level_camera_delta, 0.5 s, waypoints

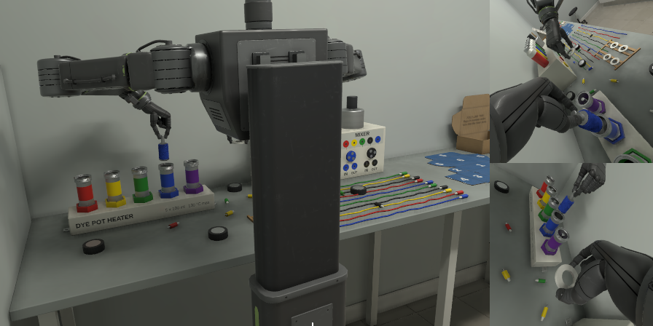R -34 291 1345, 0 100 0, -95 0 32, 26, tips 13 13 104, 13 66 105, 5 37 53, -9 36 47, -18 34 43. L -284 257 1316, 0 100 0, -93 0 -37, 1, tips 13 -30 104, 13 -48 106, 5 -38 53, -9 -36 47, -18 -35 43. Base. Camera 528, -1 27 96, 100 4 0

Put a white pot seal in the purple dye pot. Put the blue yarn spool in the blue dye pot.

R484486494500493500485t501512498i501488498m500500501r500500500l500501500 L501500502501499500499t501488496i502513495m500500500r500500500l501501500 B500500500
